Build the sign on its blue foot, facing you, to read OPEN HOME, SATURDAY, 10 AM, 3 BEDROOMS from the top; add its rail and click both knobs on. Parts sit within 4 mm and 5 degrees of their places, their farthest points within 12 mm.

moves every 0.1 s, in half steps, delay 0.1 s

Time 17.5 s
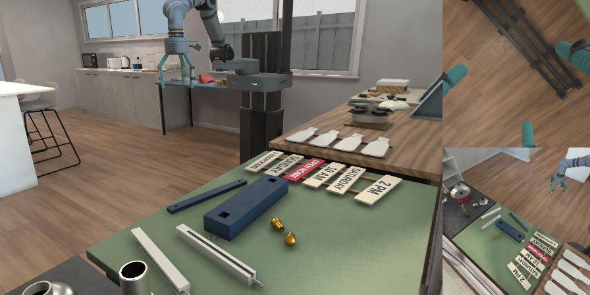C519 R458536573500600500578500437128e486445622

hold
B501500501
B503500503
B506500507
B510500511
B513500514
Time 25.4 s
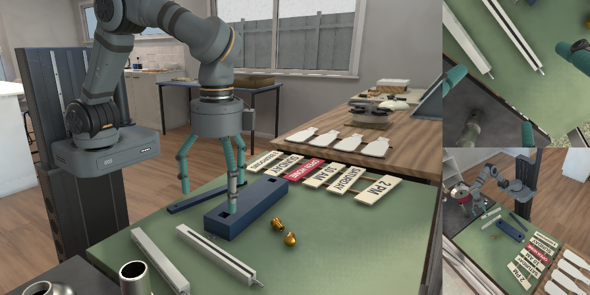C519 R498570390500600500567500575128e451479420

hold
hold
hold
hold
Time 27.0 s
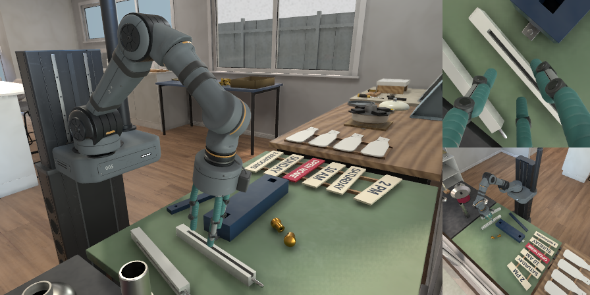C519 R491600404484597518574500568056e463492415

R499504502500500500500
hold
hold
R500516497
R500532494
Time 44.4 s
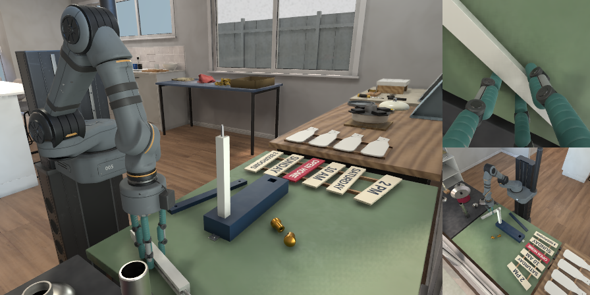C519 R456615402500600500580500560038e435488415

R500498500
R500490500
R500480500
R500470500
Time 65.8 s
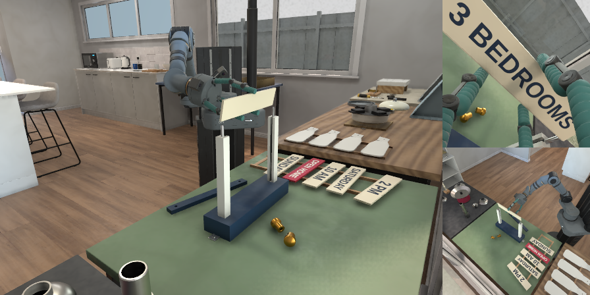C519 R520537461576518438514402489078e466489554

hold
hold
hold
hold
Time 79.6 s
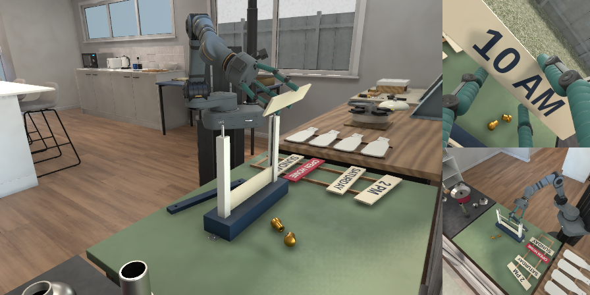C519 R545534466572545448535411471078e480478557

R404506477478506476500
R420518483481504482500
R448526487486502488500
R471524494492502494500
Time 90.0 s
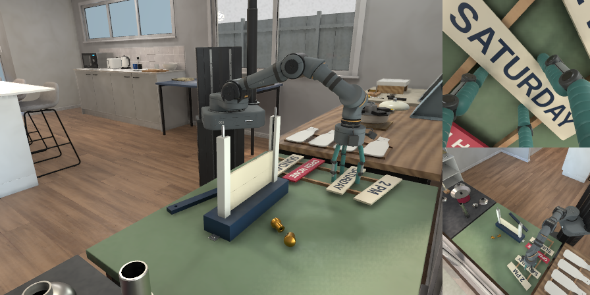C519 R615614504500600500574500433078e572515536

R500502500500500500490
R500500500
R500492500
R500480500
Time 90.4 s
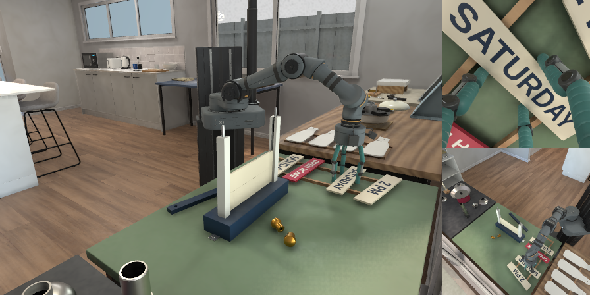C519 R615614504500600500574500433078e572515536

R500468500
R500464500
R500470500
R500478500
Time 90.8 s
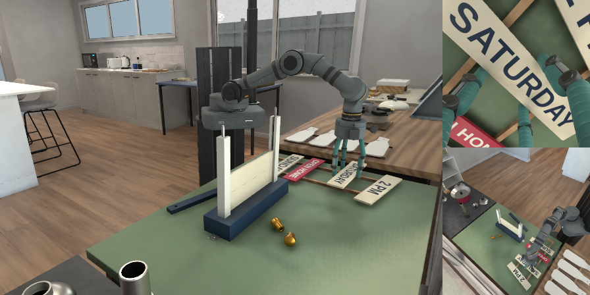C519 R615608504500600500574500433078e571512537

R500488500
hold
hold
R494484495498500496500
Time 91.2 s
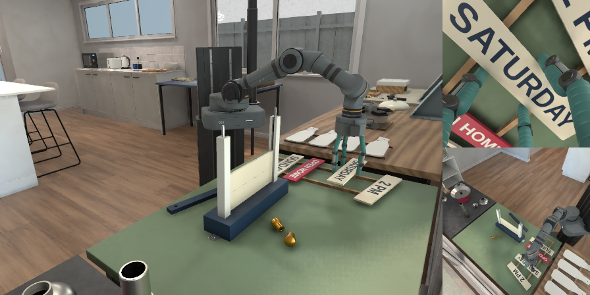C519 R614606504500600500574500433078e571510537

R486466488496500492500
R470446477493498486500
R457434467490498481500
R447426461487498476500
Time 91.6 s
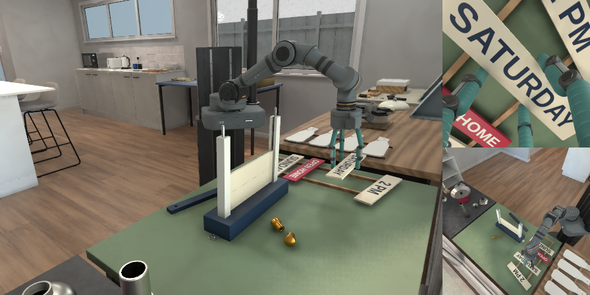C519 R610597500508600496575491434078e564504537

R441420458485498474500
R438418456485496474500
R438420456485496474500
R437422454484498473500e388462518
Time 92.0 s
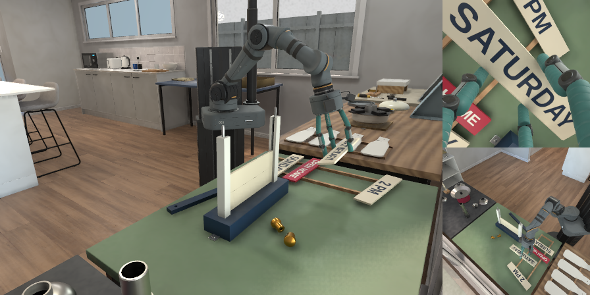C519 R598580491527595484572469438078e542489540

R435422456484498473500
R431420458484498473500
R434422457482498475500
R433422459482500475500
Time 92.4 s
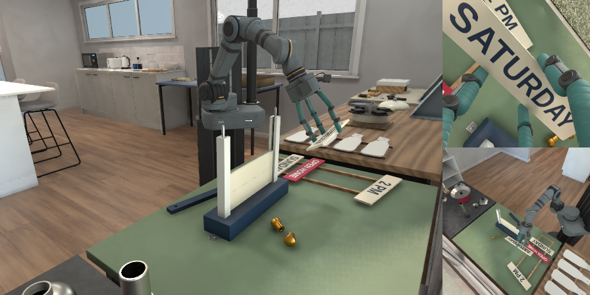C519 R583563482546585473565447445078e518481545

R430424459482500475500
R426426461482500475500
R423428461481500473500
R419432463478500473500
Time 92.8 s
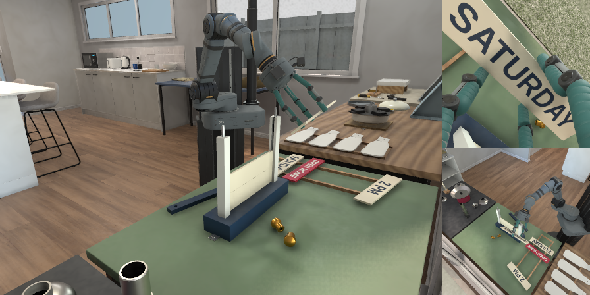C519 R568547473560570462553429453078e500478551

R413440466478500473500
R408450467478502473500
R402462467476502472500
R398476469474504472500
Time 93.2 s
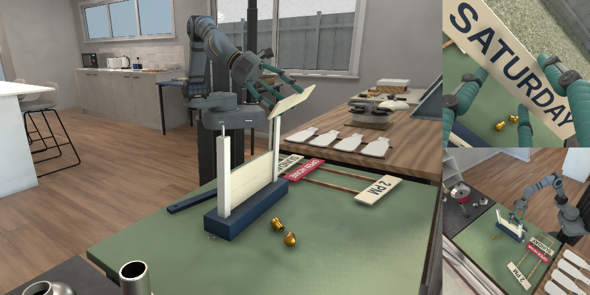C519 R549535466571550451537414466078e483479556

R397490473472504474500
R406506478475506477500
R419518481480506480500e455544491
R445524488486504488500e469540490
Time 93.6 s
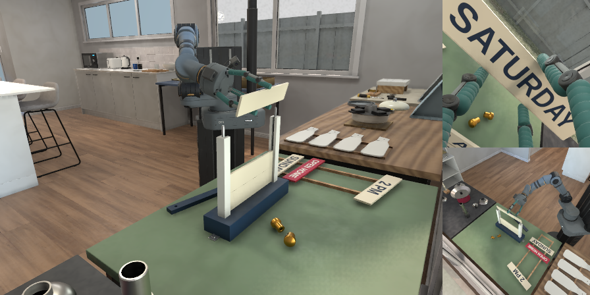C519 R528534461576526441519404482078e470486557

R468522494491502495500
R488514498
hold
hold
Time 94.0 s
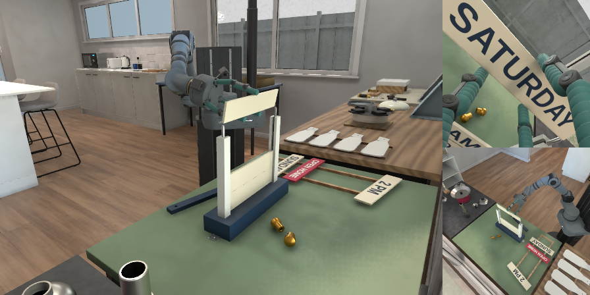C519 R522538460577520439515402488078e466492555

hold
R500506500498500499500
R500516500497498497500
R500532500
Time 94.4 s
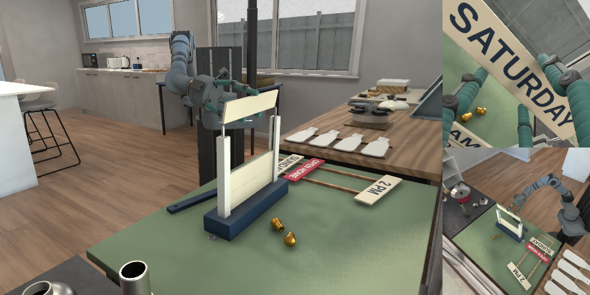C519 R522538460577519439515402488078e466492555

R500544500
R502538501
R502522501
R505510497
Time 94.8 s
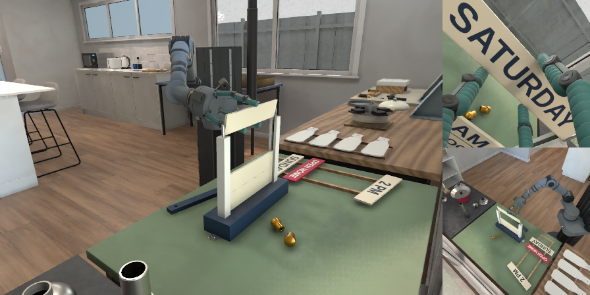C519 R522546460577518439514402489078e465497552

R511510493500500500500
R507514495494500492500
R500512500486500486500
R497518503487498484500
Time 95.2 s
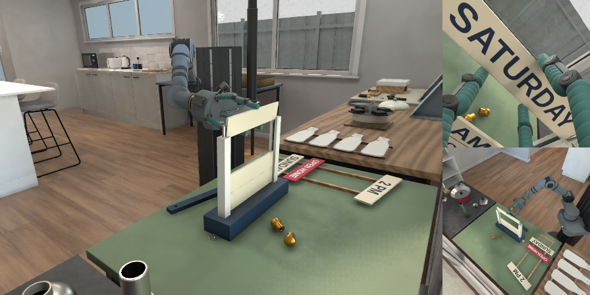C519 R523548459578513438510401492078e466500550

R497524503490500487500
R497530503494500492500
R497534503
R496546502498498499500
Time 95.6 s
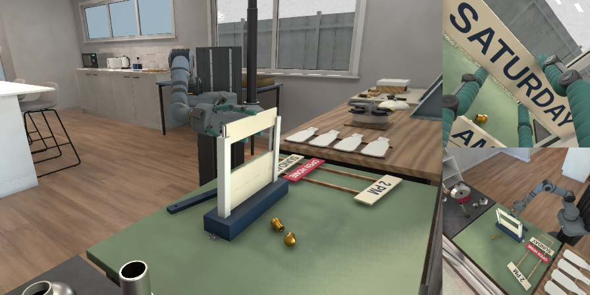C519 R522553460578502438502400499078e465509547

R496556502
R496556502500500497500
R496548502
R496536502498500499500
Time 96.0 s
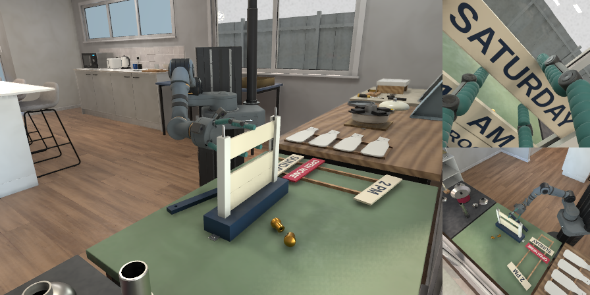C519 R522564460578500438500400499078e465517543

R497526503498500499510
R499512502500500500509
hold
hold
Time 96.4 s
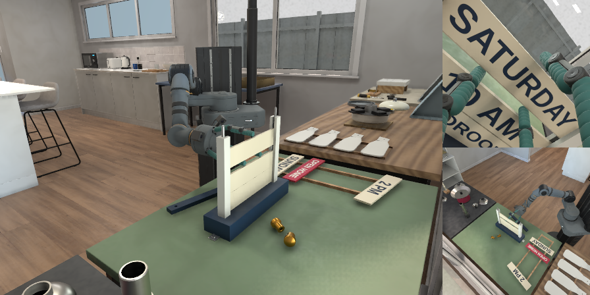C519 R521569460578500437500400500087e465522541

R500500500
R500500500503500505500
R501500498508500509500
R503498497513500516500
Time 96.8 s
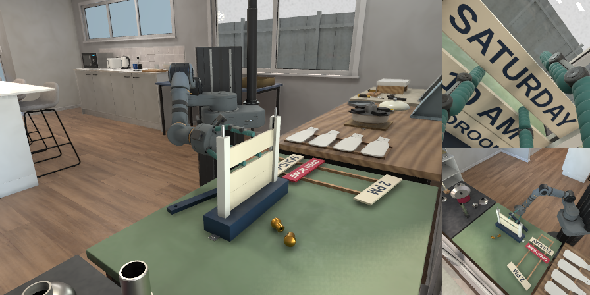C519 R521569460578503438502400498087e465521542

R504498498516500521500
R504498498521500525500
R504500498524500528500
R504500498522500529500
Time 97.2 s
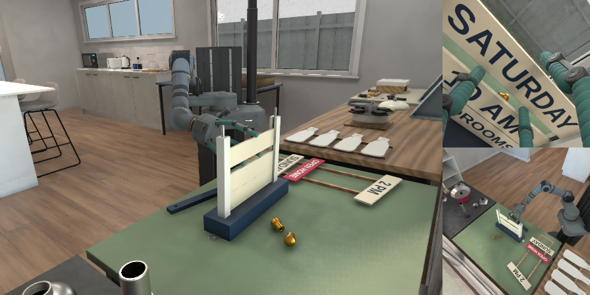C519 R522569459576524439518403485087e466510543

R503500497522500529500
R503498497521500528500
R504500495518500523500
R503502497513500516500
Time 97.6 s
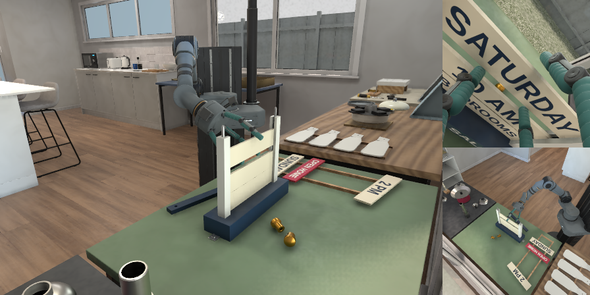C519 R523569459569548445537412470087e470497545

R497506500508500512500
R495512503
R492516506502500501500
R494518508
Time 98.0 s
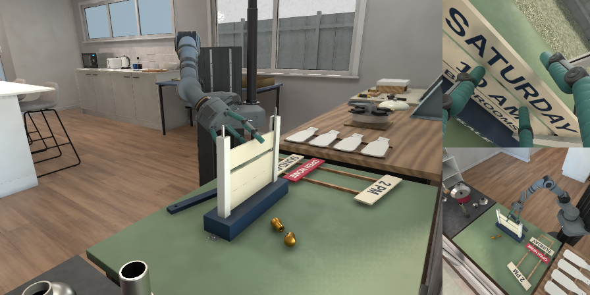C519 R522571459565556448544417465087e472494544

R494514508
R495508503
hold
hold
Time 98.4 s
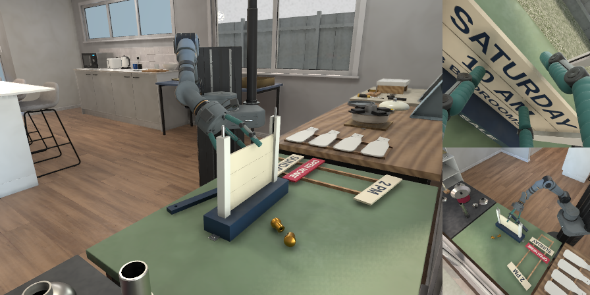C519 R521573460565556448543417465087e471495544

hold
R491488508
R481476516
R469462524
R466456528
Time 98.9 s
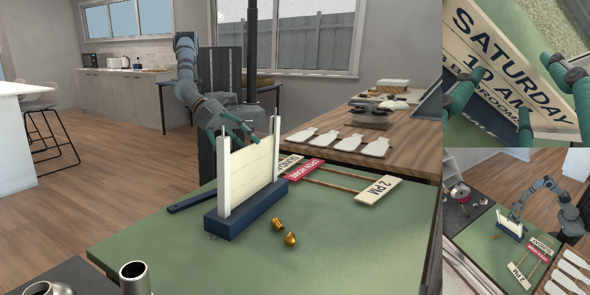C519 R519571462565555448543417465087e470493546

R464456527
R470462527
R483472533504496501500
R498480543509494505500
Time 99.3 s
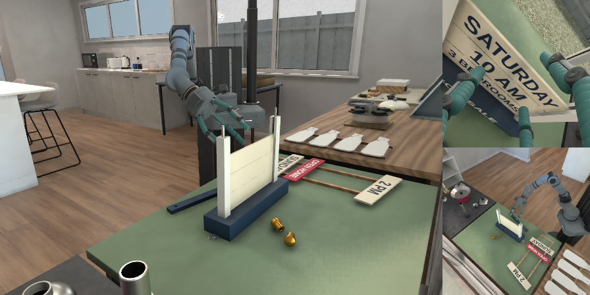C519 R512562468565556448543417465087e466487554

R515484560514488509500
R531488578518484513503
R545494590524482515500
R553500592526482519500
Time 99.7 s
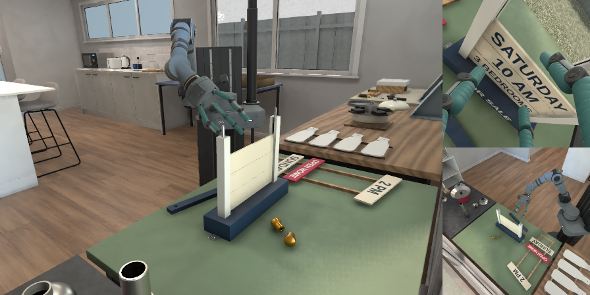C519 R514558480565564458551423462087e468480561

R561508588527482520500
R569514582526482522500
R574522573526486525500
R582530564525490526500
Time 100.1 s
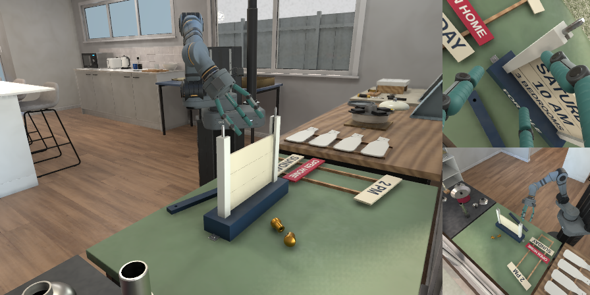C519 R527559499558578479566439456090e475475566

R585540554524492528500e564506470
R585546545521496528500
R584550540516500527500
R584554534512504526500
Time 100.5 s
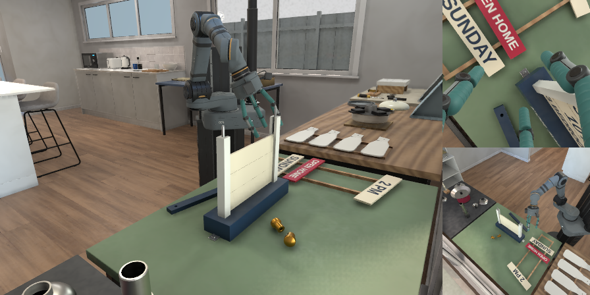C519 R544567511542591496578462451090e489476561

R581560534509506526500
R575564535506510524500
R573566535503512521500
R568568537500512521500
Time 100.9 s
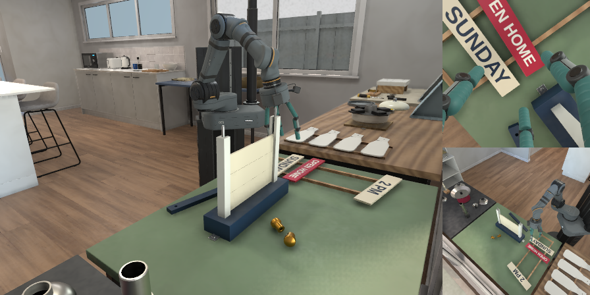C519 R561580518523597502582482445090e509479554

R567572538500514521500
R563572537499514520500
R552568531497512516500
R541560526497510513500e570542501
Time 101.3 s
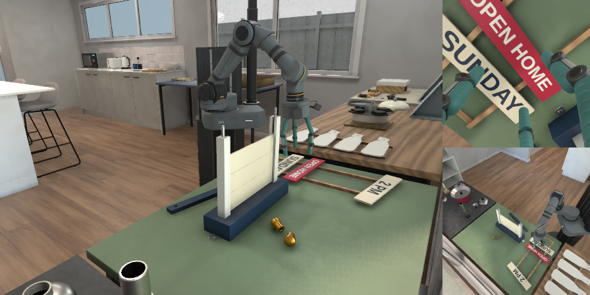C519 R576595526507600502578495437090e531486550

R527544518496508507500
R515530510497506503500
R506516505500502500500
hold
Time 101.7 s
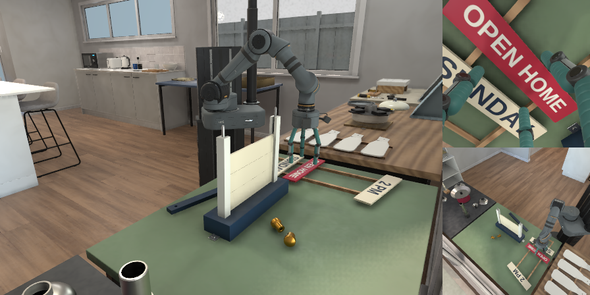C519 R582606530500600500574500433090e543493550

R498500499
hold
hold
hold
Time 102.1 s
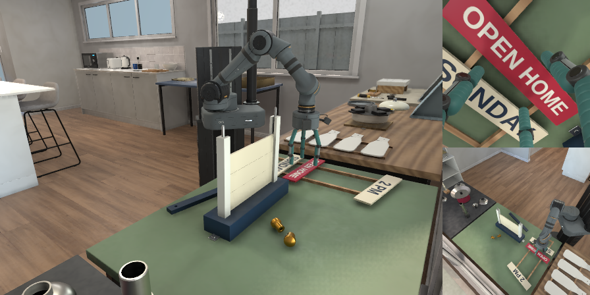C519 R582606530500600500574500433090e543494550

R499512502
R499524502500502500500
R498528499
R498524499
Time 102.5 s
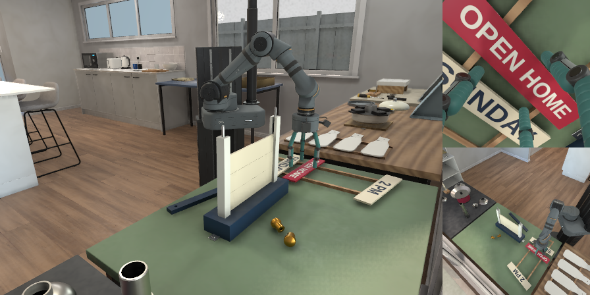C519 R582610530500600500574500432090e544495550

R500522500
R502520501500500500460
R500514500500500500460
R501506498500500500460
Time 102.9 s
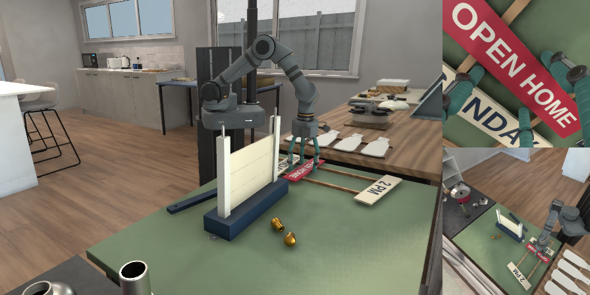C519 R582614530500600500574500432088e546498549

R501500498500500500460
R501500498500500500460
R500500500500500500490
R500500500500500500490
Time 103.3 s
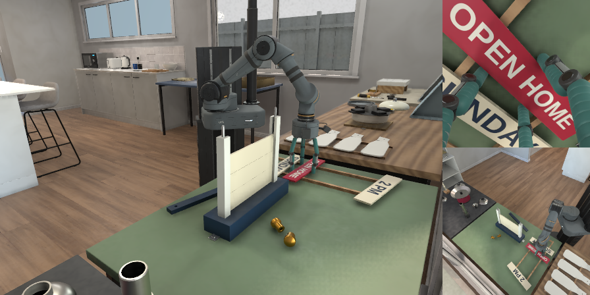C519 R582615530500600500574500432078e546498549

R500500500500500500490
R500498500
R500490500
R499480502
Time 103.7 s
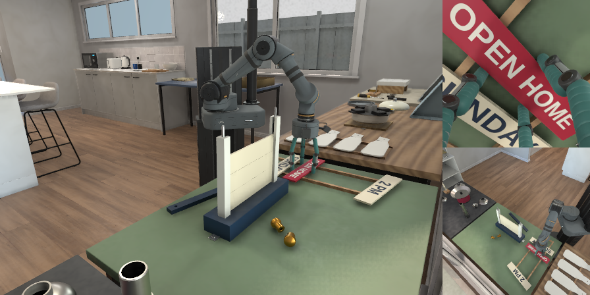C519 R582614530500600500574500432078e546498549

R500470500
R500464500
R500468500
R500478500
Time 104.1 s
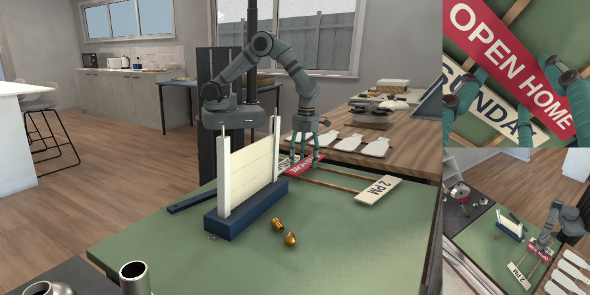C519 R582608530500600500573500432078e544495550

hold
hold
R500500500
hold
R500496500
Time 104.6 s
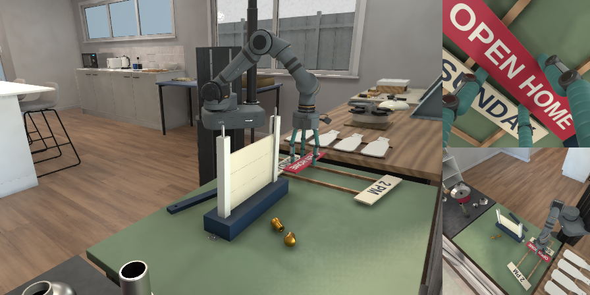C519 R582606530500600500574500432078e543493550

R500484494500500497500
R500468487497498495500
R498448475493496489500
R497432463490494484500
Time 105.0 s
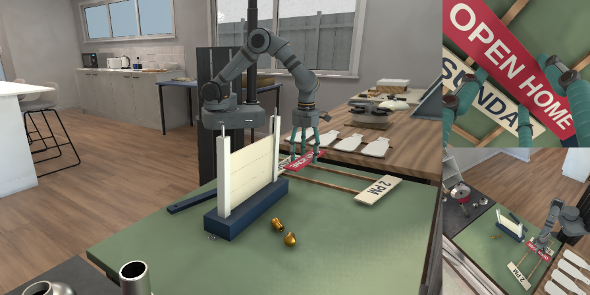C519 R582602529502600499574498433078e541491551

R496418452488494480500
R494412448487492478500
R492410444487492478500
R491410443485492477500
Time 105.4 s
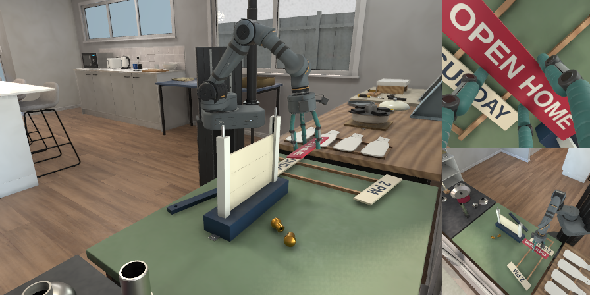C519 R581586519516598491576482437078e527483553

R488410443485494477500
R485412443485494474500
R481412442485492474500
R475414440484492476500
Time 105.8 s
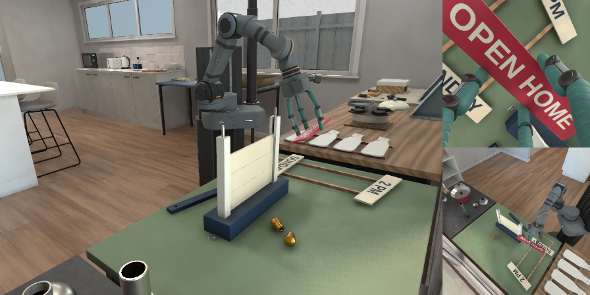C519 R579566507534592482574462445078e512478556

R468416442482494475500
R464418443482496475500
R456420444482496475500
R448426443481496473500
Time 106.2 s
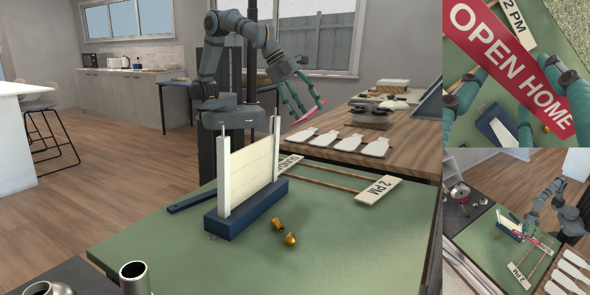C519 R572548495551581473568442454078e499475560

R438436443478498473500
R430444443478500473500
R424458444481502473500
R419470444479504472500
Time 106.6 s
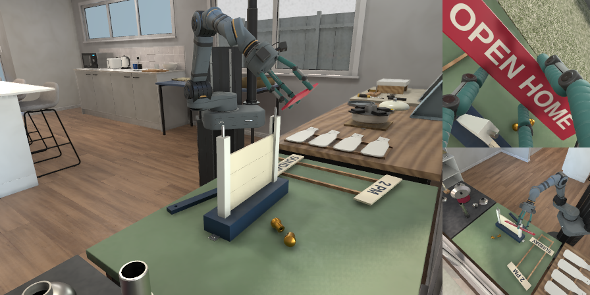C519 R559534483566565463555424465078e487475563

R414482443478508471500
R412494446478510471500e450532492
R412506446479510472500e451544487
R415516449481510473500
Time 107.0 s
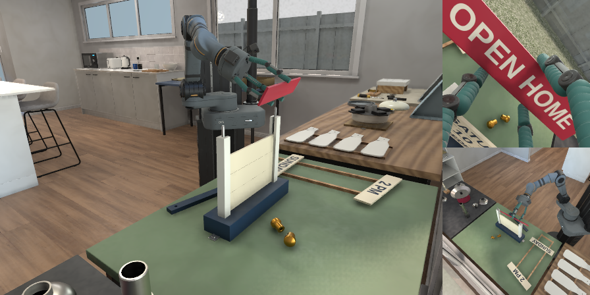C519 R541530471575544451536410476078e475480562

R425522455482512475500
R437526463484510479500
R458526475490508487500
R475524487495504493500
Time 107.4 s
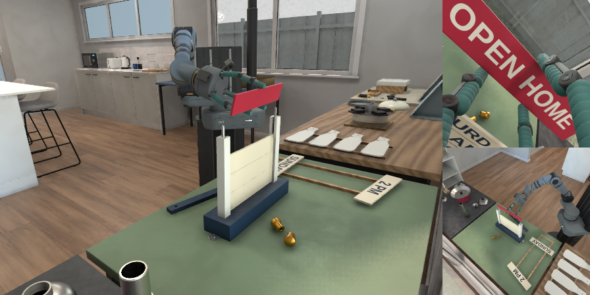C519 R525534461577522441518403486078e467490557

R491514495
hold
R500500500500502500500
hold
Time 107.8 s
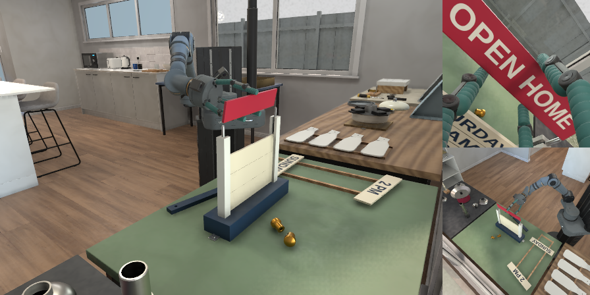C519 R521537460577518439514402488078e465493555

hold
R503508500
R503520500
R503536500
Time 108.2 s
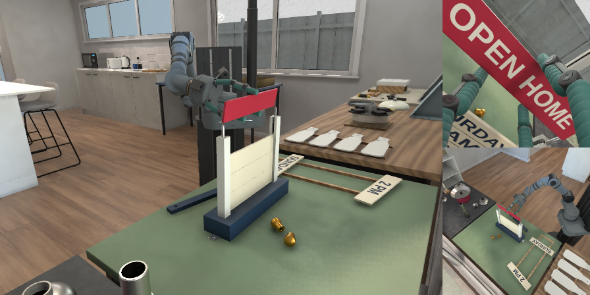C519 R522538459576518438514402488078e466493555

R500544500498500499500
R500536500
R502522501
R505510497
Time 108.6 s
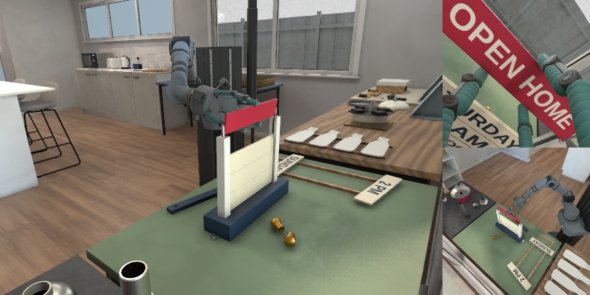C519 R522546459577517438513401489078e466498552

R511510493500500500500
R507516495495500493500
R500512500487500484500
R497518503486500483500
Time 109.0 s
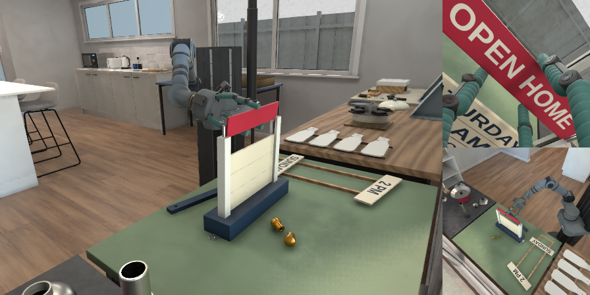C519 R523548459577515438511401491078e466500551

R497522503490500487500
R496522502494500492500
R496520502495500496500
R496518502497500497500
